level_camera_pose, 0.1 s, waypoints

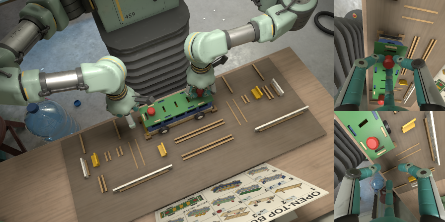R -194 746 358, 0 100 0, -61 0 -79, 46, tips 0 -31 147, 27 16 147, -27 15 146. L 45 779 455, 0 100 1, 88 0 -48, 21, tips 0 17 146, 17 -10 146, -16 -10 146. Base. Camera 914, -8 89 44, 100 9 0
R451686340500600500439500421046t500500500i500500500m500500500 L511695364500600501588500452021t500500500i500500500m500500500 B500500500

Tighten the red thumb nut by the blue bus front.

R465687345500600500439500421046i501500500m500501500 L511695364500600500588500452007t500490496i486509493m513507494 B500501500
